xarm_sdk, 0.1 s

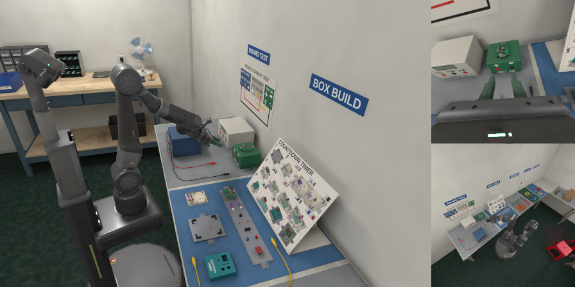R 555 10 1008, 80 -9 -60, -21 -97 -12, 35. Base. Camera -101 -1027 1715, 45 74 -50, 86 -52 1
arm.set_servo_cartesian([555.1, 10.3, 1008.4, -168.6, -52.4, -21.0])
arm.set_gripper_position(271)
base.move(0.0, 0.0, 0.0)

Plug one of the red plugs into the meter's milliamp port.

arm.set_servo_cartesian([528.4, 33.0, 983.3, -174.2, -45.1, -17.3])
